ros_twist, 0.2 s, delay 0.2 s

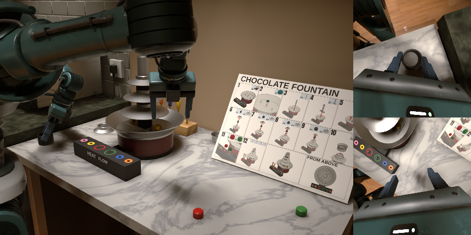R 413 -196 213, 21 36 -91, 86 -50 0, 78. L 190 245 57, -48 16 -87, 31 95 0, 49. Base. Camera -63 -882 487, 55 77 -32, 81 -58 1

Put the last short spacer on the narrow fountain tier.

right_twist: {linear: {x: 0.000, y: 0.000, z: 0.000}, angular: {x: 0.00, y: 0.00, z: 0.00}}
right_gripper: {position: 0.078}
left_twist: {linear: {x: 0.114, y: -0.084, z: 0.194}, angular: {x: 0.01, y: -0.01, z: 0.43}}
left_gripper: {position: 0.039}
cmd_vel: {linear: {x: 0.000, y: 0.000}, angular: {z: 0.00}}
